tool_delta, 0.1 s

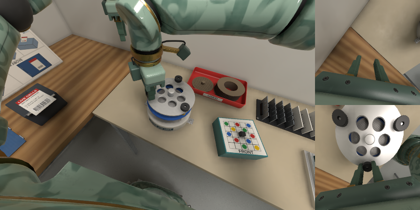R -25 283 239, -1 100 0, 36 1 -93, 23. L -145 242 524, 0 100 0, 6 0 -100, 37. Base. Head 17 56. Camera 408, 0 83 56, 100 0 0

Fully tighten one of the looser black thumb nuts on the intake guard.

R501501500500500496487 L500500500500500500500 B500500500
